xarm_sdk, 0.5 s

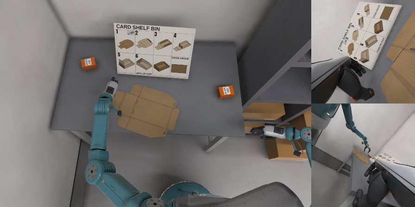R 449 -237 66, 1 37 -93, 26 89 36, 27, tips 16 18 107, 16 77 107, 6 44 75. L 634 528 80, 37 27 -89, -92 24 -31, 50, tips 16 -15 124, 21 -79 126, 4 -79 125. Base. Camera 141 238 1167, 37 4 -93, 9 -100 -1
right.set_servo_cartesian([449.3, -236.5, 66.2, 158.8, -5.3, 165.6])
right.set_gripper_position(240)
right.move_thumb(15.7, 17.9, 106.8)
right.move_index(16.3, 76.5, 107.1)
right.move_middle(6.1, 43.6, 74.7)
left.set_servo_cartesian([634.0, 527.8, 80.4, -160.7, 19.9, -97.6])
left.set_gripper_position(440)
left.move_thumb(15.6, -14.6, 124.5)
left.move_index(21.1, -79.1, 125.7)
left.move_middle(4.2, -79.5, 125.4)
base.move(0.0, 0.0, 0.0)

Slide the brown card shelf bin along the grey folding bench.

right.set_servo_cartesian([451.7, -237.1, 41.6, 158.1, 0.0, 171.9])
right.move_thumb(15.7, 17.8, 106.7)
right.move_index(16.3, 76.7, 107.2)
right.move_middle(6.1, 42.8, 74.2)
left.set_servo_cartesian([612.1, 568.1, 50.3, -175.7, 23.8, -98.0])
left.set_gripper_position(442)
left.move_thumb(15.4, -13.9, 124.5)
left.move_middle(4.2, -79.4, 125.4)
base.move(0.0, 0.1, 0.0)
